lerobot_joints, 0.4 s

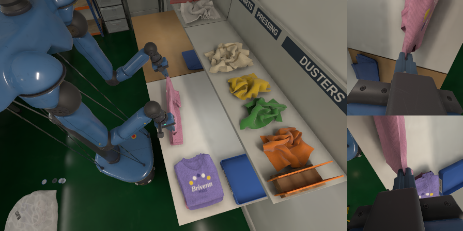R joints -4 -5 135 -3 -110 -85, 431 -204 184, 35 -2 -94, 94 -5 35, 4. L joints -1 2 127 1 -109 -92, 475 203 179, 33 -2 -94, -94 7 -33, 4. Torso joints 717. Base. Camera 380 -609 1002, 8 51 -86, 98 -21 -3
{"right_j1.pos": -3.6, "right_j2.pos": -4.6, "right_j3.pos": 134.9, "right_j4.pos": -2.8, "right_j5.pos": -110.2, "right_j6.pos": -84.5, "right_grip.pos": 4, "left_j1.pos": -1.2, "left_j2.pos": 2.1, "left_j3.pos": 126.7, "left_j4.pos": 1.0, "left_j5.pos": -109.4, "left_j6.pos": -92.4, "left_grip.pos": 4, "t1.pos": 716.7, "forward.pos": 0.0, "left.pos": 0.0, "turn_left.pos": 0.0}

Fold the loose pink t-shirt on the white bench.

{"right_j1.pos": -3.2, "right_j2.pos": -1.7, "right_j3.pos": 129.9, "right_j4.pos": -2.6, "right_j5.pos": -110.4, "right_j6.pos": -84.8, "right_grip.pos": 0, "left_j1.pos": -1.2, "left_j2.pos": 4.7, "left_j3.pos": 121.2, "left_j4.pos": 1.2, "left_j5.pos": -108.7, "left_j6.pos": -92.4, "left_grip.pos": 0, "t1.pos": 716.7, "forward.pos": 0.1, "left.pos": 0.0, "turn_left.pos": 0.0}
